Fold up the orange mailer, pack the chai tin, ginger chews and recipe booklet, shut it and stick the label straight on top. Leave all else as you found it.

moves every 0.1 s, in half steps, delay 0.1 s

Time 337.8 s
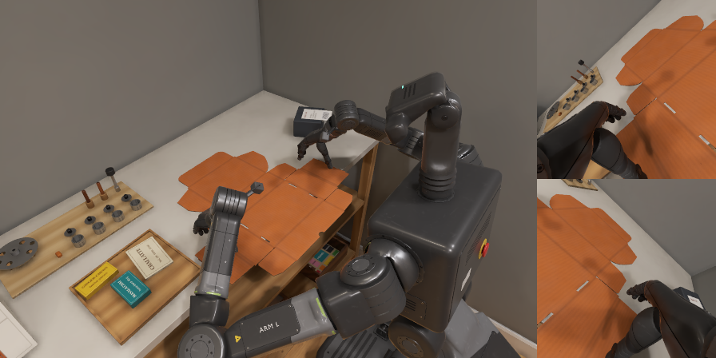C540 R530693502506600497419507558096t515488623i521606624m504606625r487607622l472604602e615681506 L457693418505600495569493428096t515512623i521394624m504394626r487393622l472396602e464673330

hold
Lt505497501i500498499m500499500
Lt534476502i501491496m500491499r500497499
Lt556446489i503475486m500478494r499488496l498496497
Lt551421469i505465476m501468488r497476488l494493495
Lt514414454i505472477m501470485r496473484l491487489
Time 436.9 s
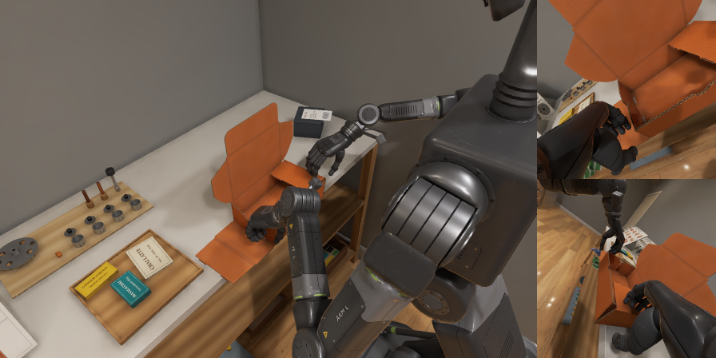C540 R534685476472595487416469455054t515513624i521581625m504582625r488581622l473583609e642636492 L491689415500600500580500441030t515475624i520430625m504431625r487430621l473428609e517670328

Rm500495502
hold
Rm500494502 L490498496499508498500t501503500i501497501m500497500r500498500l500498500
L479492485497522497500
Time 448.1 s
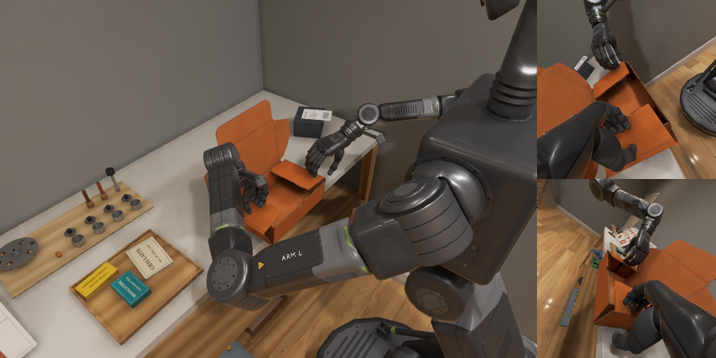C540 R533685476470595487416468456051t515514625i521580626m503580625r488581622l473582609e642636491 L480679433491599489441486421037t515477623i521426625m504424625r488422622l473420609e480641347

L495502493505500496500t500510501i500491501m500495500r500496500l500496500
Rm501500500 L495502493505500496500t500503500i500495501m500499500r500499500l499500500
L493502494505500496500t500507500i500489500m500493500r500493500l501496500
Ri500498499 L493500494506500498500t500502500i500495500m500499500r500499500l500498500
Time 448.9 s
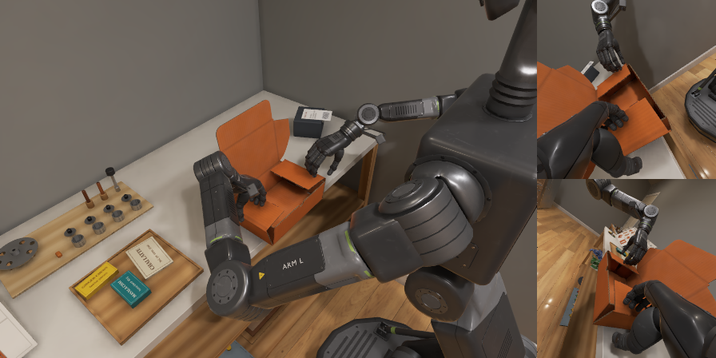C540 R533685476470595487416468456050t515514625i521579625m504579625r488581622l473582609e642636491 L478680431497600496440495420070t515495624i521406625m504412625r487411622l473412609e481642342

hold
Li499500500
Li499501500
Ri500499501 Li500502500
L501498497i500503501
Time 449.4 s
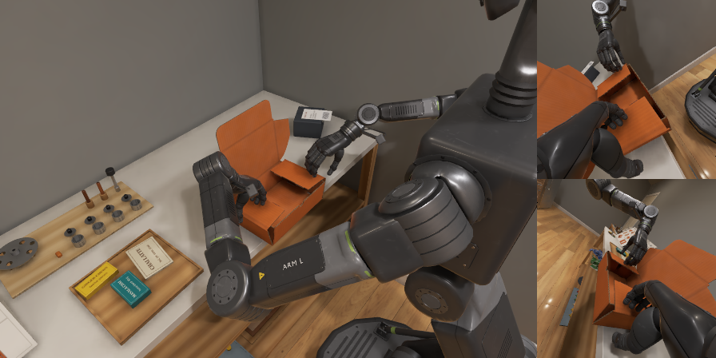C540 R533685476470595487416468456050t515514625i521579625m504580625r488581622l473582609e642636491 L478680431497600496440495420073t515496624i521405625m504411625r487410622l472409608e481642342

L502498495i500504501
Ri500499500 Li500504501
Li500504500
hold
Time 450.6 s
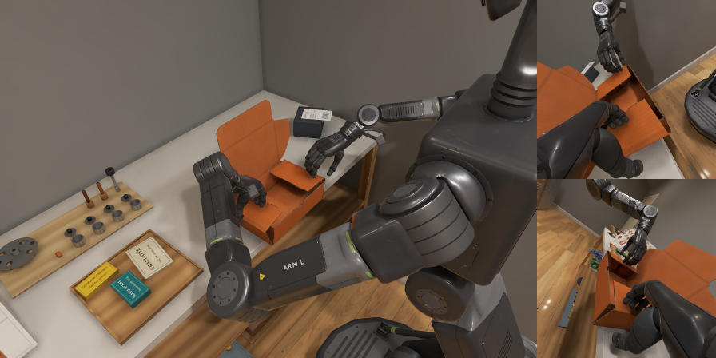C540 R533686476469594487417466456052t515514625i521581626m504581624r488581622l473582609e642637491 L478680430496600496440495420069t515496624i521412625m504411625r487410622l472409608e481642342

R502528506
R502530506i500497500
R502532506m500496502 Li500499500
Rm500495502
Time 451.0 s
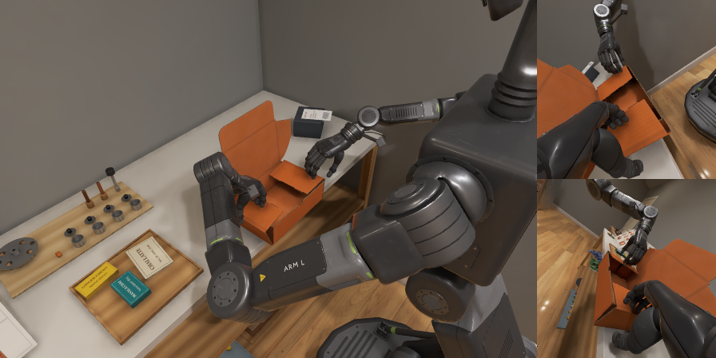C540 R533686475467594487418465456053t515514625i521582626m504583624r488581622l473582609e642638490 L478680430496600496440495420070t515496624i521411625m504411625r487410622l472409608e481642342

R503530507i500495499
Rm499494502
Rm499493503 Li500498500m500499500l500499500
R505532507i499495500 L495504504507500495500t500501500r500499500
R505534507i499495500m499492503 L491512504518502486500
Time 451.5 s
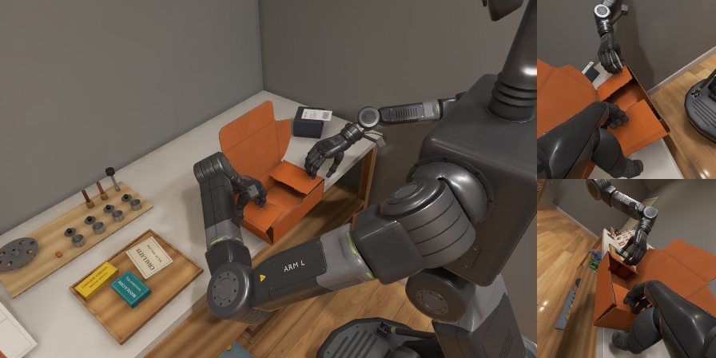C540 R532686475467593487418465456053t515514625i521580625m504582624r488581622l473582609e643638490 L478679430497600497440495420070t515496624i521411625m504411625r487410622l472408608e481642341

R503536507 L486518502528502478500i501497500m500499500r500499500l500499500
Ri500495500m499491502 L483520501529502475500t500499500i500499500m500501500r500501500l500499500
Rm499491502 L486518503529500477500i500501500
Rm499490502 L492514506529500477500i499500500m500501500r500501500
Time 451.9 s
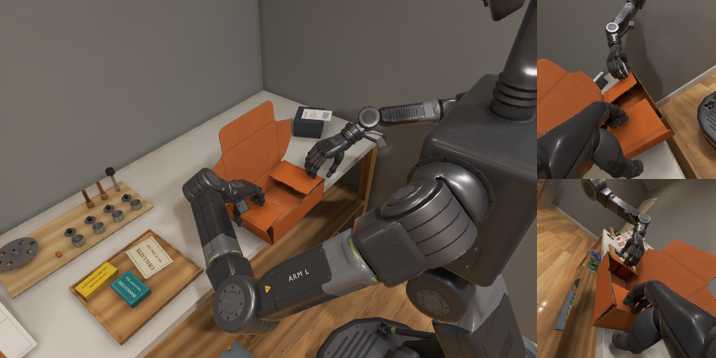C540 R532686475466593487418464456052t515514625i521579625m504582625r488581622l473582609e643638490 L477682431512598516440520422072t515496624i521408625m504410625r487410622l473408608e485647337

L497510508529500477500r500502500l500502501
R506538508m499490502 L501508508529500477500t500491500i500504500m500502500r500505500l500503501
L505506511528500478500t501483499i500509500m500504500r500504500l500504501
Rm499490502 L507504512526500479500t502473497i500515500m500508500r500504500l500504500
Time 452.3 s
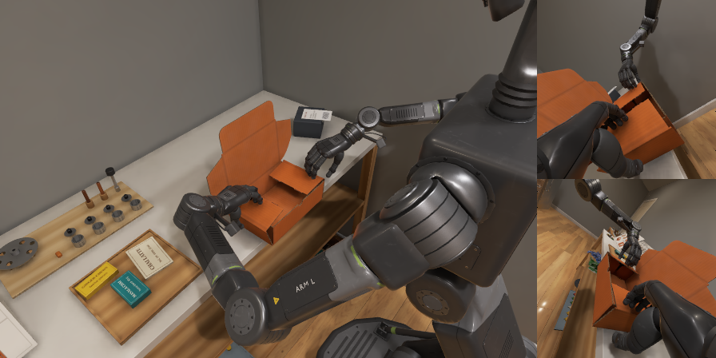C540 R532686475466593487418464455051t515514625i521579625m504581625r488581622l473582609e643638490 L477684432527589537446546429064t515491624i521411625m504412625r488414622l473411609e490653337

L508504514523500482500t501477496i500515499m500510499r500503500l500503500
Ri500497500m499489501 L509504516518500486500t501487498i500508499m500507499r500505500l499502500
L509504516503500497500t500497500i500502500m500502500l499503500
L512508519485500511500t500503501m500501501r500504500l500505500
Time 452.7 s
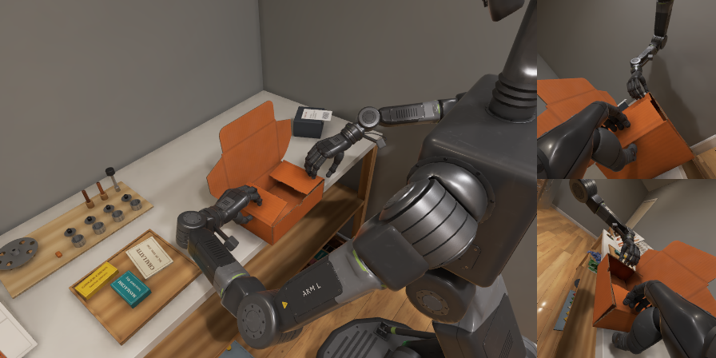C540 R532686475466593487418464455051t515514625i521578625m504581625r488581622l473582609e643638490 L479684434537579549452561437034t516473623i521426625m504422624r488419622l472415610e493656339

Rm499489501 L513512521473502520500t500512502i500494501m500497501r500499500l500501500
Ri501498500 L513518521469502524500t500509501i500497500m500501500r500502500l500501500
Ri501499500 L509520516467500524500t500509501i500496500m500499500r500500499l500499500e476476505
R506538508m499488501 L505518511469500524500t500503500i500501500r500501500e476474505
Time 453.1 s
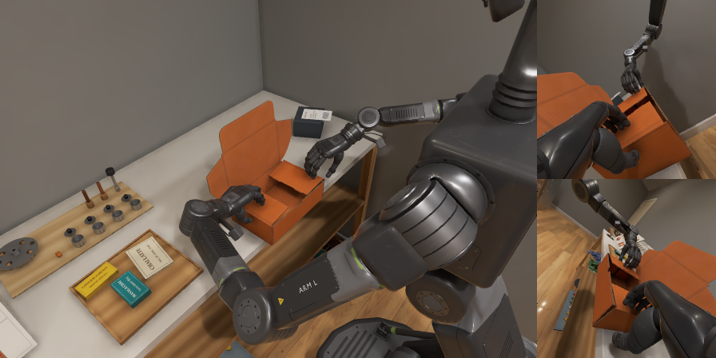C540 R532686475466593487418464456051t515514625i521578625m504581625r488581622l473582609e643638490 L480686436525591533444542428047t515484624i521422625m504421625r488421622l472418610e489652340

L500520506471500523500t500497500r500504500l500504500
Ri500499500 L495522504473502520500t500490499i500505500m500502500r500506500l500507500
L493524503477504518500
L493524503482506514500r500503500
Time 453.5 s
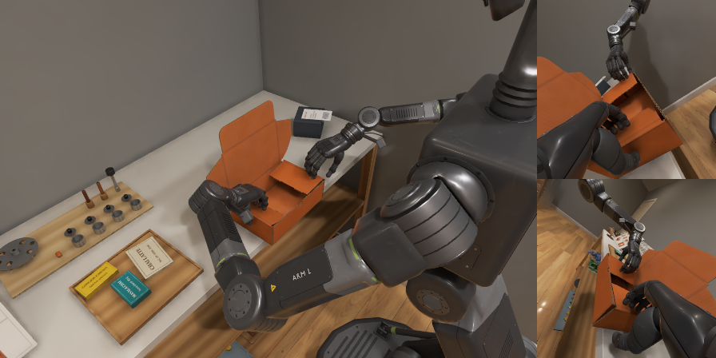C540 R532686475466593487418464456051t515514625i521579625m504581625r488581622l473582609e643638490 L480690436511598514439518423043t515480624i521423625m504421625r488425621l473423610e486648344

Rm498487501 L494522500487504510500t500495500i500504500m500503500r500501500l500502500
L494520500490504506500i500504500l500503500
Ri500499500 L494516500492502506500t500497500i500504499m500503500r500501500
Ri500501500m499487501 L494514500493502505500t500496499i500504499m500503500l500503500
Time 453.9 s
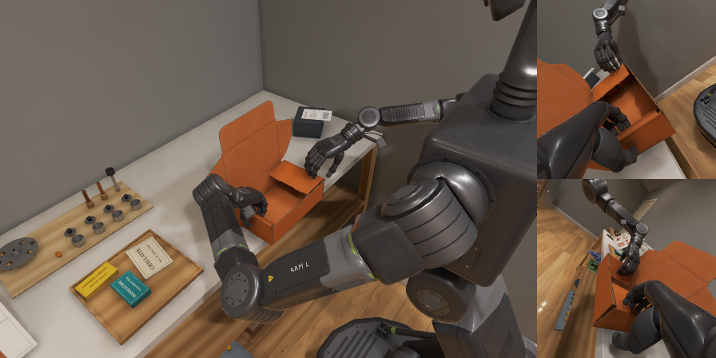C540 R532686475466593487418464455051t515514625i521578625m503581625r488581622l473582609e643638490 L479694436505600505436507424035t515475624i521427625m504425625r488427621l473427609e485647346

L496512500495502504500l500503500
L496508502i500503500m500502500
Rm500486500 Lt500498500i500503500
Lt500496500i500504500m500502500
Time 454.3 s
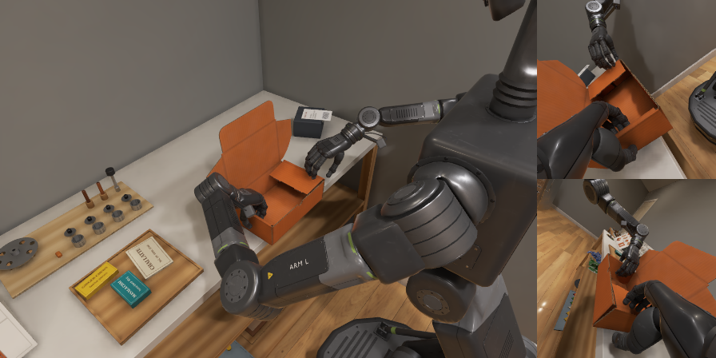C540 R532686475466593487418464455051t515514625i521579625m503581625r488581622l473582609e642638490 L479695435502600503435504424029t515473623i521429625m504428625r488428621l473430610e485647347

L496504502t500495499i500504500m500502500r500501500l500501500
Lt500493499i500505500m500503500l500502500
Lt501492498i500506499
Lt501491498i500507499m500503499r500501500l500502500
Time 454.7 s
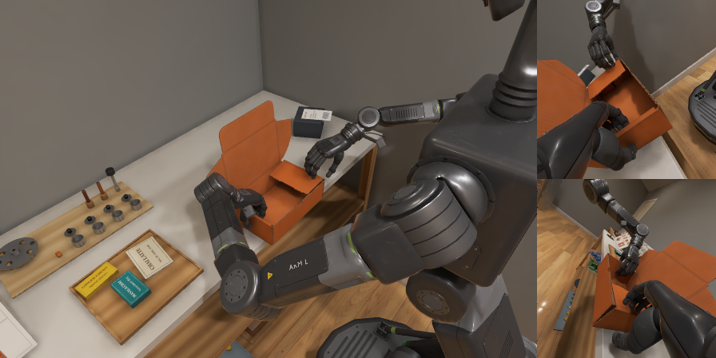C540 R532686475466593487418464455051t515514625i521579625m504580625r488581622l473582609e642638490 L479696435502600503435503424025t515471623i521431625m504430625r488429621l473431610e485647347

Lt501490497i500507498m500503499l500502500
Lt501489497i500507498m500503499r500501500
Rm499486501 Lr500501500
Lt501491498i499505499l500501500
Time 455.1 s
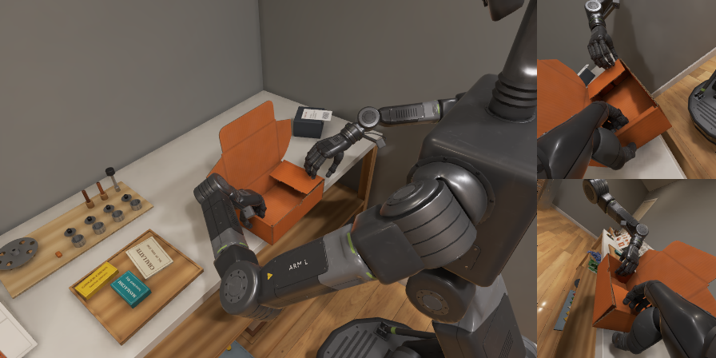C540 R532686475466593487418464455051t515514625i521579625m504580625r488581622l473582609e642638490 L478696435502600503435503424021t516469623i521434625m504432624r488430621l473433610e485647347

L501506502498494501500t501486496i499508498m500503499r500502500
L503510497498488501500t501485496
L502510495504490494500t502484496i500510498m500504500r500502500
L498508494511496489500t503484495m500505499r500502500l500501500
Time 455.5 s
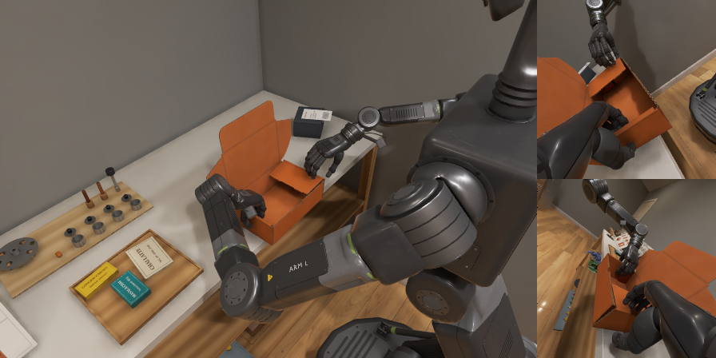C540 R532686475466593487418464455051t515514625i521579625m504580625r488581622l473582609e642638490 L479696435501600503438503421020t514468623i521433625m504432624r488431621l473434610e485647345

L495508493514500488500t504483494i500512497m500506499
Rm500486500 L495508493516500487500t505481494i500513496m500508498r500503499l500502499
L494506492519500483500t505481494i499514496r500504499l500503499
L492506492522500480500
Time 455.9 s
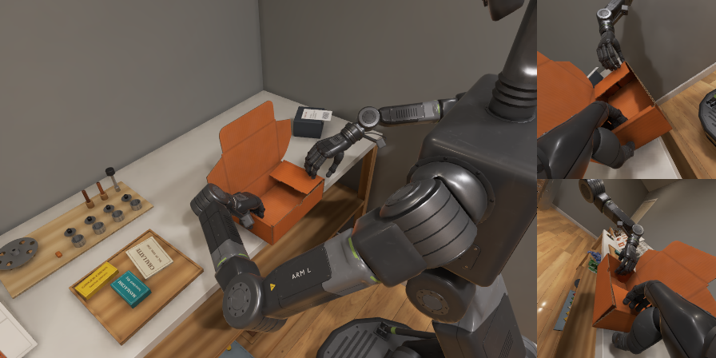C540 R532686475466593487418464455051t515514625i521579625m504580625r488581622l473582609e643638490 L478696434509599513440515421018t514466622i521434625m504432625r488432622l473433610e487650341

L493506494516498487500t505481493i499516495m501509497l500503500
hold
Lt505480492i500517494m501510496r500505499
hold
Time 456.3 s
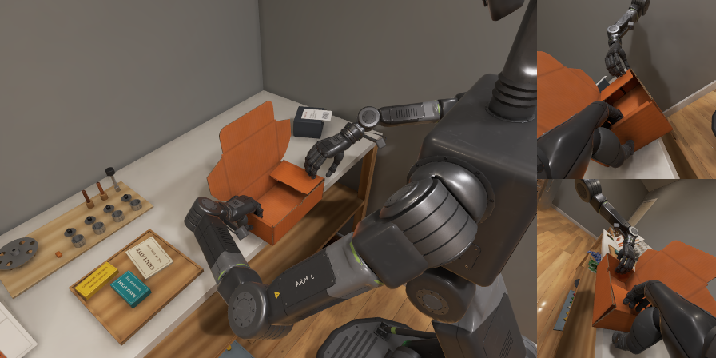C540 R532686475466593487418464455051t515514625i521579625m504580625r488581622l473582609e643638490 L478696433517596523442528424014t514464622i520435625m504434625r487432621l473432610e489652339

Lt505480492i500516494r500505499l500505499
Lt505479491
hold
Lt505478490i499516494m500508496r501505499l500505499
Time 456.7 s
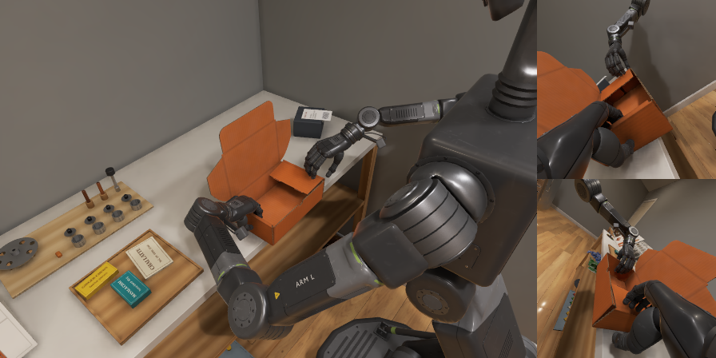C540 R532686475466593487418464455051t515514625i521579625m504580625r488581622l473582609e642638490 L478696433517596523442528424011t515463621i521437624m505435624r487434621l473433609e489652339

Lt505476490i499518494m500509496
Rm499486500
hold
hold
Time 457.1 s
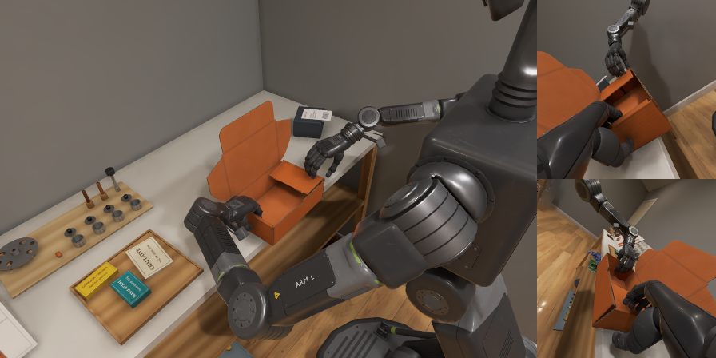C540 R532686475466593487418464455051t515514625i521579625m504580625r488581622l473582609e642638490 L478696433517596523442528424008t515461621i521439624m504438624r488436621l473434609e489652339

L500502504501500497500t505477490i499514494m500507498r500502499l500504500
hold
hold
Rm499487500 Ll500505499
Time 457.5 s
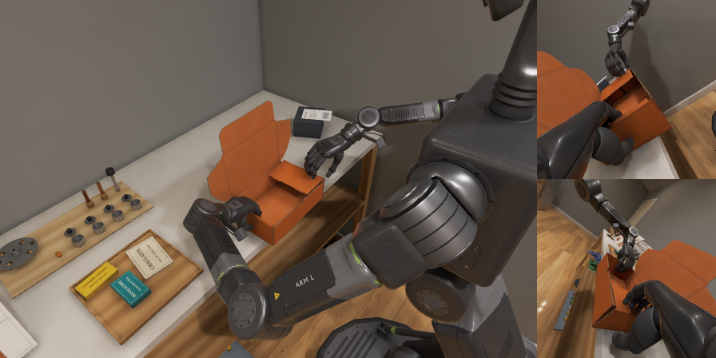C540 R532686475466593487418464455051t515514625i521579625m504580625r488581622l473582609e642638490 L478696432517596523442529424004t515460622i520441624m504440623r488438621l473435609e489652339

L500502506498498501500
L501502508493498503500
L504504509488498507500t505479491i500513495m500505498
L505504511486498508500t505481492i500512495r500501500
L505504511488498507500t503489496i500506498m500502499l500502500
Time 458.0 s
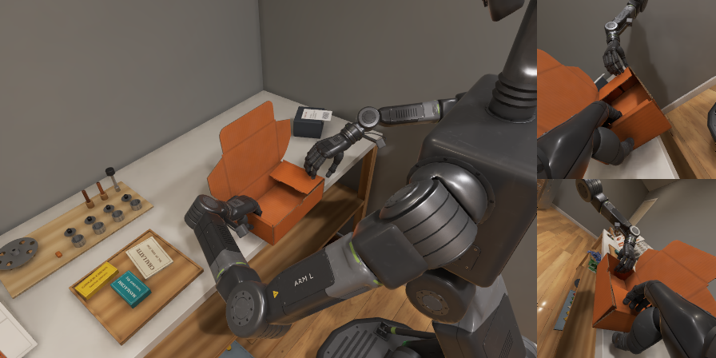C540 R532686475466593487418464455050t515514625i521579625m504579625r488581622l473582609e642638490 L478696433513598517441522422004t515460622i521442624m504440623r488438620l473436609e488650340

L507506512488500507500t500499500i499500500m501500500r500499500l500499500
L507506512486500508500t500500499i499499500m500499500l500498500
Rm500488501 L507506512486500508500t500500499i500498500m500498500r500498500l500497500
L507504512487500510500t500498499i500499500m500499500r500499500l500499500
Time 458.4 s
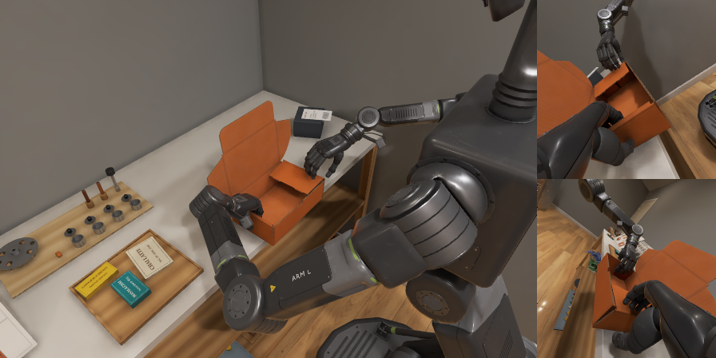C540 R532686475466593487418464455050t515514625i521579625m503579625r488581622l473582609e642638490 L478697433507599508440511421008t515464623i520441624m505440623r488437620l473435609e486649343

L507504512487500510500t500498499i500498500m500498500r500499500l499498500
Lt501497499i500499500m500499500
Rm500488501 L500500504505500496500t501495499i499500500m499500500r500501500
L496500500514500488500t501503501i501495501m500496502r499502501l500503500
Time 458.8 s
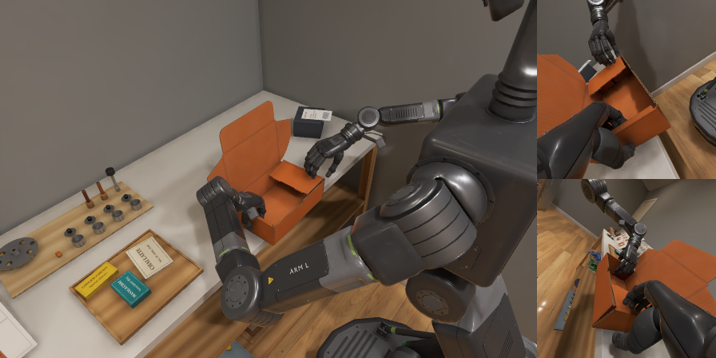C540 R532686475466593487418464455051t515514625i521579625m504580625r488581622l473582609e642638490 L479697434502600502440503420014t514468623i520439624m504438623r488436620l472433609e486648344

L495500498518500486500t501495499i501499500m500498501r499503501l500505500
L492500497521500483500t502486496i500505499m500501500
Rm499488501 L491500495525500481500t503475490i499513496m500506498
L494500496521500483500t504471486i499514495m500508497
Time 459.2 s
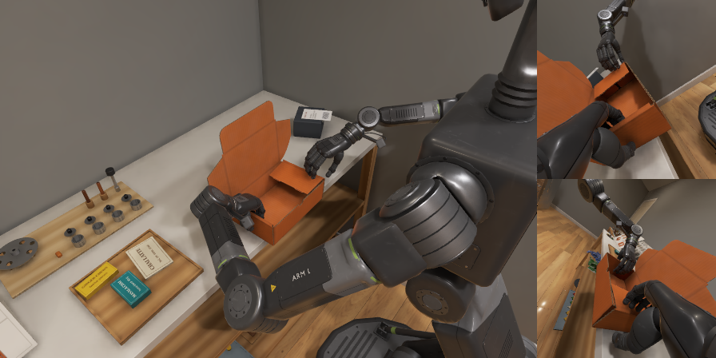C540 R532686475466593487418464456051t515514625i521579625m504580625r488581622l473582609e643638490 L478697433513598515441520422009t515464622i521441624m504437624r487439621l472437609e488651340

L496500502513500490500t504474488l501503500
Lt504475488i500513495m500505498r501506498l501504499
Lt504474488i500514495
hold
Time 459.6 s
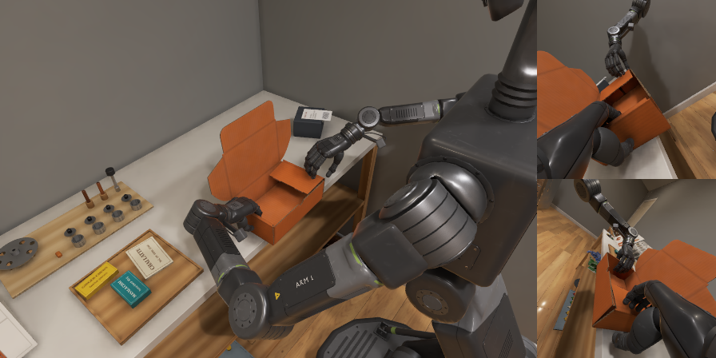C540 R532686475466593487418464456051t515514625i521579625m504580625r488581622l473582609e643638490 L478697432519596523442530424004t515461622i520442623m504441623r487440621l472436609e489652340

hold
Rm500489501
hold
hold
Rm499489501
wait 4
L502498506490496508500
L506494508479494517500
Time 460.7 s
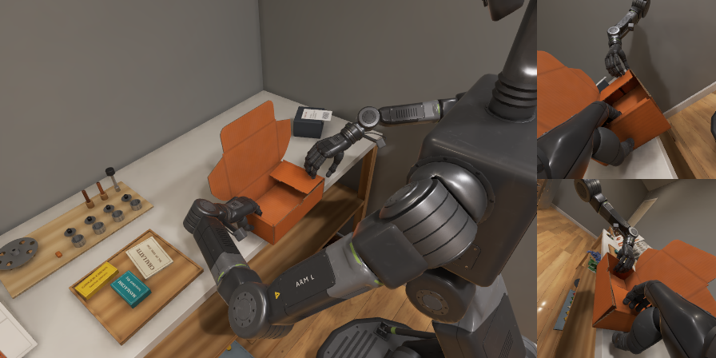C540 R532686475466593487418464456051t515514625i521579625m504580625r488581622l473582609e643638490 L478697432518596522442529424004t515461622i521442624m504441623r487440621l472436609e489652340

L508494510473494520500e479478502
Rm500490501 L508498510475494519500
L508506508478496515500m500504499r500504499
Rm500491502 L505512507485498511500t503479491i500509496m500503499r500503499l500501500
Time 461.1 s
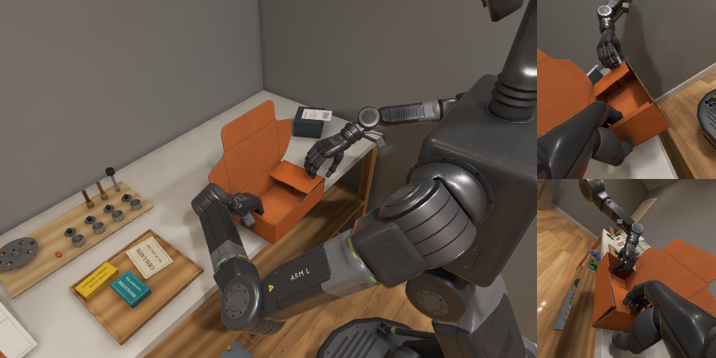C540 R532686476466593487418464456050t515514625i521579625m504579625r488581622l473582609e643638490 L479696433504600505442507419004t515462622i521444624m504441623r487440621l472438609e485648342

L504512505t501492497i500503499m500501500r500501500
Lt500500499i500499501m500499500r500499500l500498500
Lt500500499i500498500m500498500r500498500l500497500
Lt500500499i500497500m500497500r500497500l500497500
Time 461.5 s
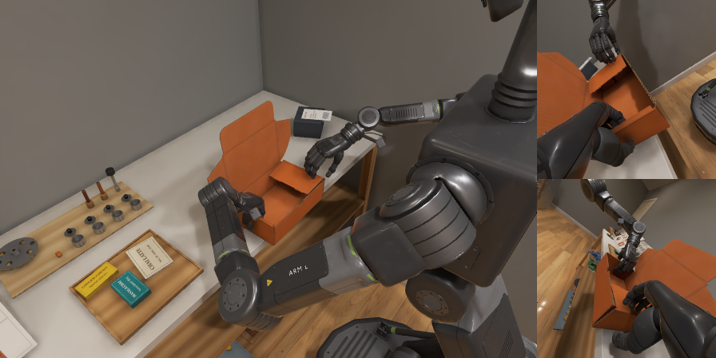C540 R532686475466593487418464456051t515514625i521579625m504580625r488581622l473582609e643638490 L479697433500600501442501418008t514465623i521443624m504441623r487440621l473438609e485648342

Rm499490501 Lt501500500i500497500m500497500r500497500l500497500
L499500503t501501500i500496500m500497500r500496500l500496500
L499480503t501505501i500495501m500496501r500495500l500495500
L499458503503500497500t502507501i500495501m500496501r500495500
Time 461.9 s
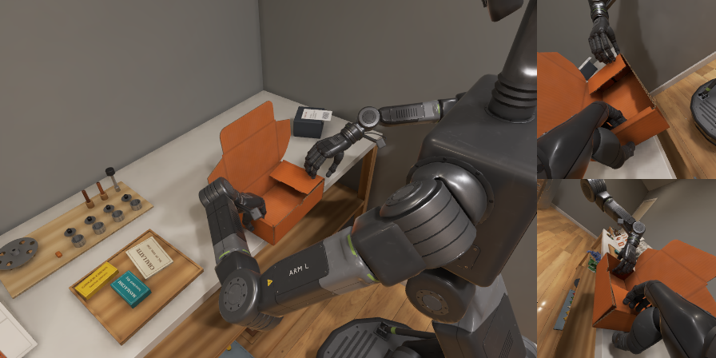C540 R532686476466593487418464456051t515514625i521579625m504580625r488581622l473582609e643638490 L480697433501600501442501418014t514467623i521439624m504437623r487436621l473433609e485647342

Rm499489501 L496442502t501508501i500494501m500495501r500496500l500497500
L494436500503500497500t500504501m500497501
L490438498502502499500
L486448493500504500500m500499501
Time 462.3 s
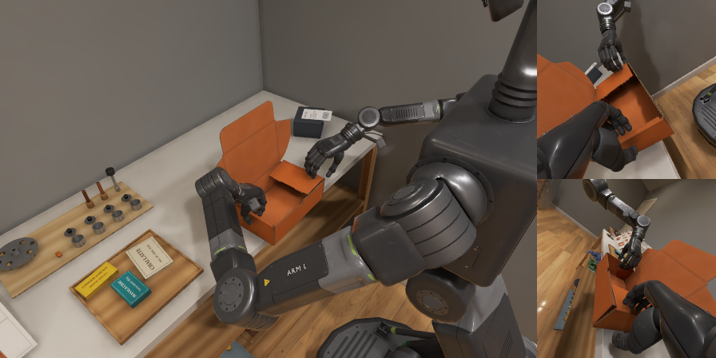C540 R532686475466593487418464455051t515514625i521580625m504581625r488581622l473582609e643639490 L479684433502600503442504418027t515475624i521433625m504432624r487431621l473430609e482644341

L479472487500508500500
L475496487499508498500
L481514491i500499500
Rm499488501 L490520498
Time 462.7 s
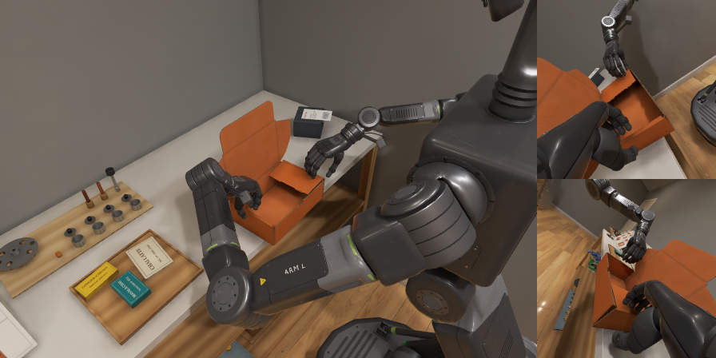C540 R532686475466593487418464455051t515514625i521580625m504580625r488581622l473582609e643639490 L476680430503600503439504421028t515475624i521432625m504432625r487431621l473429609e481642340

L496524502500502500500
L499522503
Rm500488501 L499516503498500501500i500500501
Li500499501
